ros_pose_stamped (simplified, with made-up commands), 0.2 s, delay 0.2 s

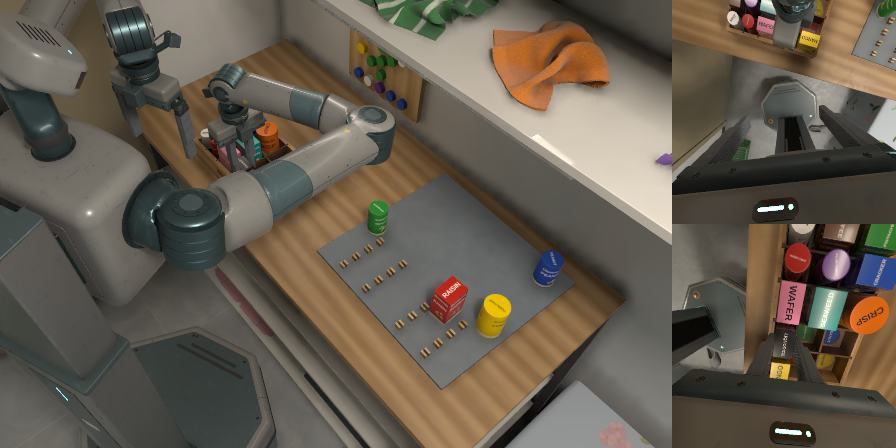R 472 -31 108, 0 0 -100, 92 -39 0, 34. L 284 11 339, 0 0 -100, 0 -100 0, 128. Base. Camera -333 -711 1177, 55 28 -79, 46 -89 0
right_pose: {position: {x: 0.4719, y: -0.0312, z: 0.1083}, orientation: {x: 0.833, y: 0.553, z: -0.002, w: 0.000}}
right_gripper: {position: 0.0337}
left_pose: {position: {x: 0.2841, y: 0.0113, z: 0.3389}, orientation: {x: -1.000, y: 0.000, z: 0.001, w: 0.001}}
left_gripper: {position: 0.1280}
base: {forward: 0.0000, left: 0.0000, turn_left: 0.000}

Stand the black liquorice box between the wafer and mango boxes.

right_pose: {position: {x: 0.4719, y: -0.0320, z: 0.0908}, orientation: {x: 0.833, y: 0.553, z: -0.001, w: 0.001}}
right_gripper: {position: 0.0302}
left_pose: {position: {x: 0.2840, y: 0.0113, z: 0.3388}, orientation: {x: -1.000, y: 0.000, z: 0.001, w: 0.000}}
base: {forward: 0.0001, left: 0.0000, turn_left: 0.000}
